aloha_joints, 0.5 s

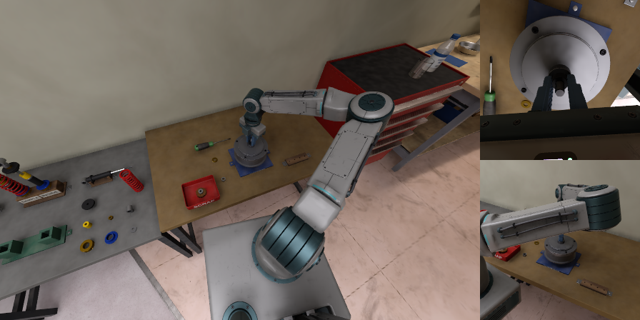R joints 56 73 79 112 -77 73 -70, 529 -35 136, 0 1 -100, -85 -53 0, 20. Torso joints 597. Base. Head -12 55. Camera -7 135 797, 55 -12 -82, -22 -98 0
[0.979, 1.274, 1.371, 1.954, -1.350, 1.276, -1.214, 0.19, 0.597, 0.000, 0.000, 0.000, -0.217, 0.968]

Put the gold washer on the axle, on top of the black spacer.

[0.979, 1.275, 1.368, 1.955, -1.353, 1.274, -1.213, 0.42, 0.597, 0.000, 0.000, 0.000, -0.216, 0.968]
